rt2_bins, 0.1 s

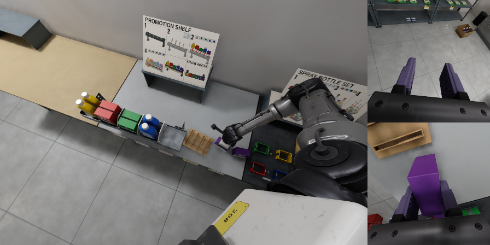R 209 -353 925, 0 0 -100, 28 -96 0, 38. L 129 758 1282, 6 88 -46, 99 1 13, 44. Base. Head -40 69. Camera 203 -36 1800, 28 -23 -93, -65 -76 0

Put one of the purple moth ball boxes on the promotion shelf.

0 144 120 135 128 128 130 255 128 128 128 128 128 128 135 128 128 128 128 128
